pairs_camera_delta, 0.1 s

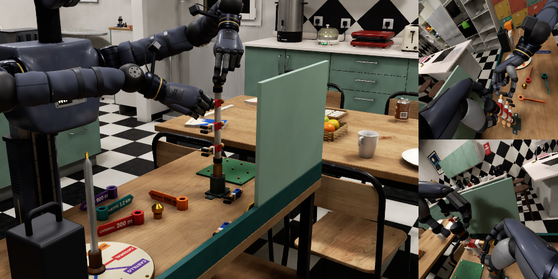R -14 -94 1342, 48 29 82, 82 17 -54, 16, tips 15 25 124, 15 68 125, 6 44 74, -10 40 66, -21 39 60. L 25 -172 1368, -14 95 30, -7 -31 95, 35, tips 16 -22 124, 24 -72 126, 6 -72 125, -10 -41 58, -22 -42 52. Base. Camera 600, 0 -95 -30

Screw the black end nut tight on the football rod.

R: position x=+0 y=+0 z=-1 grip=+1 thumb thumb_x=+0 thumb_y=-1 thumb_z=+0 index index_x=+0 index_y=+0 index_z=+0 middle middle_x=+0 middle_y=+0 middle_z=-1 ring ring_x=+0 ring_y=+0 ring_z=+0 little little_x=+0 little_y=+0 little_z=+0 | L: position x=-1 y=+0 z=-1 rotation rx=-0.4 ry=-23.5 rz=-7.5 grip=+2 thumb thumb_x=+0 thumb_y=+1 thumb_z=+0 index index_x=+0 index_y=+0 index_z=+0 middle middle_x=+0 middle_y=+0 middle_z=+0 ring ring_x=+0 ring_y=+1 ring_z=+5 little little_x=+1 little_y=+2 little_z=+4 | base forward=+0 left=+0 turn_left=+0.0
